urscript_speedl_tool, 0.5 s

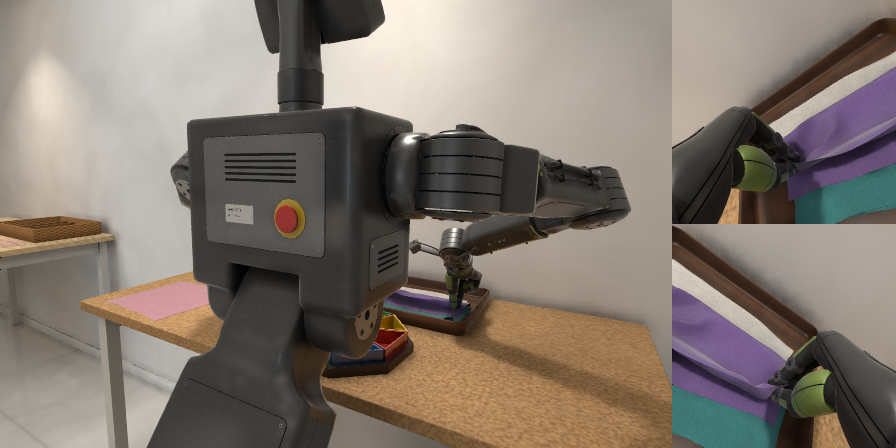R 311 350 997, 2 99 16, 52 -15 84, 0, tips 14 38 125, 24 48 125, 6 46 125, -10 43 56, -22 42 51. L 139 349 1105, 17 98 12, -52 20 -83, 0, tips 15 -41 125, 25 -49 125, 6 -48 126, -11 -43 56, -22 -42 51. Base. Camera 386, 0 14 99, 100 -1 0

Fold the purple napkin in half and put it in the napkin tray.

speedl(in_tool([0.000, -0.023, 0.003, -0.01, 0.00, -0.02]), a=5) # right
rq_move(255) # right
set_thumb([0.000, 0.000, 0.000]) # right
set_index([0.000, 0.000, 0.000]) # right
set_middle([0.000, 0.000, 0.000]) # right
set_ring([0.000, 0.000, 0.000]) # right
set_little([0.000, 0.000, 0.000]) # right
speedl(in_tool([0.000, 0.013, 0.004, -0.02, 0.00, 0.00]), a=5) # left
rq_move(254) # left
set_thumb([0.000, 0.000, 0.000]) # left
set_index([0.000, 0.000, 0.000]) # left
set_middle([0.000, 0.000, 0.000]) # left
set_ring([0.000, 0.000, 0.000]) # left
set_little([0.000, 0.000, 0.000]) # left
set_base([0.000, 0.000, 0.000])
